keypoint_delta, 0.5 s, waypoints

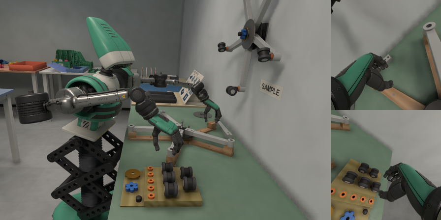R 25 382 733, 1 100 0, 100 -1 -7, 44, tips 15 17 124, 21 76 126, 4 76 125, -13 77 122, -27 79 109. L 311 479 1312, 0 100 2, -100 -1 6, 44, tips 15 -17 125, 21 -76 126, 4 -76 126, -13 -77 121, -28 -79 110. Base. Camera 590, 2 31 95, 100 -6 0

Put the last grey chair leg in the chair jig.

R500501500496500500505500500t500500500i500500500m500500500r500500500l500500500 L599518605498500490507499504t500500500i500500500m500500500r500500500l500500500 B500500500
